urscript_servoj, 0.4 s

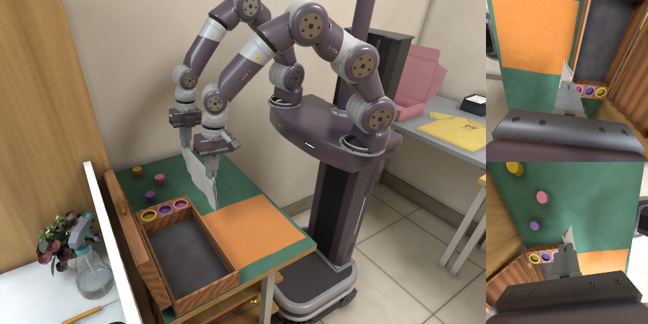R joints -1 21 23 96 -1 34 -88, 476 -183 210, 10 -1 -100, -100 0 -10, 3. L joints -23 30 15 91 -2 38 -65, 477 18 212, 10 -1 -100, 100 0 10, 2. Torso joints 708. Base. Camera 758 668 710, -43 -72 -55, -86 51 1
servoj([-0.0197, 0.3702, 0.3980, 1.6757, -0.0143, 0.6003, -1.5369]) # right
rq_move(248) # right
servoj([-0.4016, 0.5169, 0.2693, 1.5927, -0.0414, 0.6663, -1.1417]) # left
rq_move(248) # left
set_torso([0.708])
set_base([0.000, 0.000, 0.0000])

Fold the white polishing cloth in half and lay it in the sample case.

servoj([-0.2159, 0.5457, 0.3329, 1.4505, -0.0688, 0.6468, -1.3064]) # right
rq_move(241) # right
servoj([-0.1818, 0.5692, 0.2600, 1.5205, -0.0402, 0.6184, -1.3566]) # left
rq_move(245) # left
